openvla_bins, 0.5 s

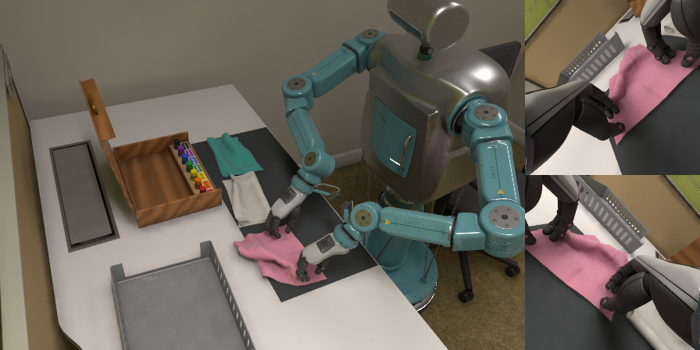R 57 158 1260, -4 78 62, -87 27 -41, 19, tips 15 30 125, 21 63 125, 4 64 125. L 127 250 1158, -7 74 67, 93 -19 31, 19, tips 15 -30 124, 21 -63 125, 4 -64 125. Base. Camera 955, 5 -76 -65

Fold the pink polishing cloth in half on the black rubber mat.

128 130 130 128 128 128 49 128 128 128 128 128 128 128 128 128 128 130 130 128 128 128 51 128 128 128 128 128 128 128 128 128 128 128 128
